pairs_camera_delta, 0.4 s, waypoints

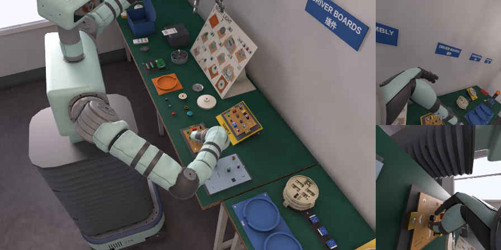R 52 62 1296, 21 18 96, -92 -31 25, 9, tips 13 24 104, 13 54 105, 6 37 61. L 74 -413 1083, 19 95 -23, -98 16 -14, 81, tips 13 10 103, 18 -89 104, 3 -89 105. Base. Camera 1056, -1 -65 -76

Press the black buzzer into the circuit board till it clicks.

R: position x=+2 y=-4 z=-6 rotation rx=+0.6 ry=-1.2 rz=+0.1 grip=+1 thumb thumb_x=+0 thumb_y=+0 thumb_z=+0 middle middle_x=-1 middle_y=+0 middle_z=+2 | L: position x=+0 y=+0 z=+0 | base forward=+0 left=+0 turn_left=+0.0
